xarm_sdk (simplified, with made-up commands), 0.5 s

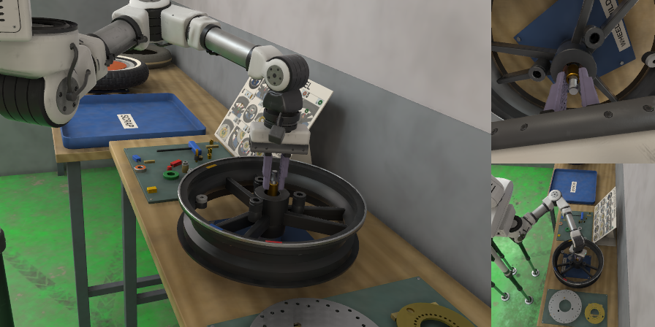R 661 -49 133, 0 0 -100, -95 32 0, 19. Base. Camera 249 -801 541, 38 83 -40, 92 -38 8
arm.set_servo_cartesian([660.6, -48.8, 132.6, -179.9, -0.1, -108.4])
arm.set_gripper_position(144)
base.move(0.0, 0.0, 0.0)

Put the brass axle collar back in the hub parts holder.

arm.set_servo_cartesian([659.6, -46.6, 204.4, -179.9, -0.1, -108.4])
arm.set_gripper_position(0)
